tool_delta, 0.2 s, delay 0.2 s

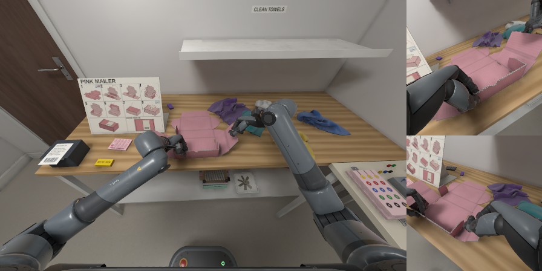R 139 443 420, -43 86 -27, -23 18 96, 0, tips 40 61 103, 25 44 65, 6 40 65, -18 105 122. L -88 508 385, 34 94 -1, -5 1 -100, 0, tips 17 -38 123, 24 -52 124, 6 -52 122, -13 -51 121. Base. Head 0 46. Camera 563, 0 72 70, 100 0 0

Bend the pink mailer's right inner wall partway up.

R564507514500474499500t500504498i500498500m500500500r500507495 L499500504499500500500t504479492i499514493m500505498r500502499 B500500500 E499500
